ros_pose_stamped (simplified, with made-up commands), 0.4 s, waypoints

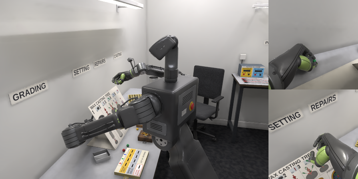R 509 -97 319, 28 77 -57, 94 -35 -1, 8, tips 18 30 106, 18 64 107, 6 43 74, -10 40 66, -21 39 59. L 592 70 15, 20 -68 -70, -96 -29 0, 2, tips 15 -35 124, 16 -59 126, 6 -44 71, -10 -40 63, -21 -39 56. Base. Camera -384 798 697, 59 -74 -32, -79 -61 -3
right_pose: {position: {x: 0.5087, y: -0.0972, z: 0.3195}, orientation: {x: -0.729, y: -0.505, z: -0.378, w: 0.266}}
right_gripper: {position: 0.0081}
right_thumb: {thumb_x: 0.0178, thumb_y: 0.0303, thumb_z: 0.1063}
right_index: {index_x: 0.0179, index_y: 0.0637, index_z: 0.1075}
right_middle: {middle_x: 0.0059, middle_y: 0.0431, middle_z: 0.0737}
right_ring: {ring_x: -0.0098, ring_y: 0.0404, ring_z: 0.0661}
right_little: {little_x: -0.0213, little_y: 0.0394, little_z: 0.0593}
left_pose: {position: {x: 0.5923, y: 0.0702, z: 0.0151}, orientation: {x: 0.740, y: -0.551, z: 0.309, w: 0.230}}
left_gripper: {position: 0.0016}
left_thumb: {thumb_x: 0.0148, thumb_y: -0.0347, thumb_z: 0.1243}
left_index: {index_x: 0.0156, index_y: -0.0590, index_z: 0.1257}
left_middle: {middle_x: 0.0064, middle_y: -0.0436, middle_z: 0.0708}
left_ring: {ring_x: -0.0095, ring_y: -0.0403, ring_z: 0.0625}
left_little: {little_x: -0.0214, little_y: -0.0393, little_z: 0.0564}
base: {forward: 0.0000, left: 0.0000, turn_left: 0.000}

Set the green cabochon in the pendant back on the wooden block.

right_pose: {position: {x: 0.5083, y: -0.0970, z: 0.3197}, orientation: {x: -0.729, y: -0.505, z: -0.378, w: 0.266}}
right_index: {index_x: 0.0178, index_y: 0.0634, index_z: 0.1074}
right_middle: {middle_x: 0.0058, middle_y: 0.0433, middle_z: 0.0740}
right_ring: {ring_x: -0.0098, ring_y: 0.0405, ring_z: 0.0662}
right_little: {little_x: -0.0211, little_y: 0.0393, little_z: 0.0593}
left_pose: {position: {x: 0.5883, y: 0.0836, z: 0.0167}, orientation: {x: 0.740, y: -0.552, z: 0.309, w: 0.230}}
left_gripper: {position: 0.0000}
left_thumb: {thumb_x: 0.0156, thumb_y: -0.0405, thumb_z: 0.1231}
left_index: {index_x: 0.0167, index_y: -0.0539, index_z: 0.1239}
left_middle: {middle_x: 0.0066, middle_y: -0.0435, middle_z: 0.0685}
left_ring: {ring_x: -0.0100, ring_y: -0.0409, ring_z: 0.0603}
left_little: {little_x: -0.0214, little_y: -0.0403, little_z: 0.0551}
base: {forward: 0.0000, left: 0.0001, turn_left: 0.000}
